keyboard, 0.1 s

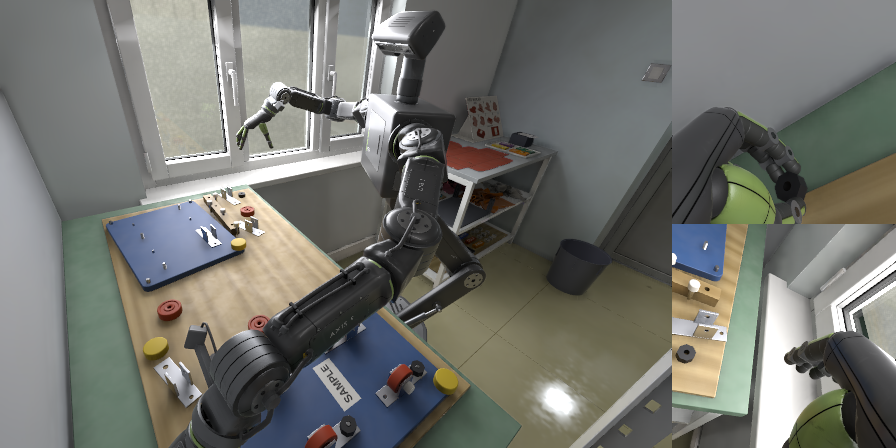R -287 389 1189, 0 100 0, -95 1 -30, 96, tips 15 -12 123, 21 106 124, 4 106 125, -13 107 122, -28 104 102. L -149 500 128, 0 100 0, 72 0 70, 18, tips 14 -30 124, 24 -62 126, 6 -64 125, -10 -43 56, -22 -42 51. Base. Camera 565, 4 52 85, 100 -8 0

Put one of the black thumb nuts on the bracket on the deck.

L> a2 r6 w6 x14
